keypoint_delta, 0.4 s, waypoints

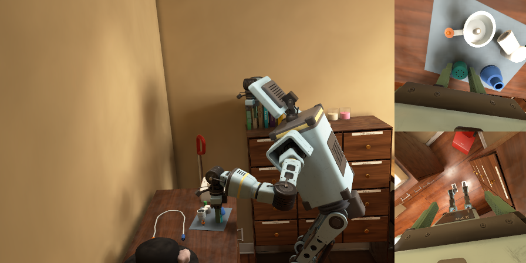R 285 516 2173, 0 100 0, 43 0 91, 110. L 19 815 1538, -1 100 0, 15 0 99, 38. Base. Camera 837, -2 25 97, 100 10 0

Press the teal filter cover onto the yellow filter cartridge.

L500489500498500488502500512 B500500500
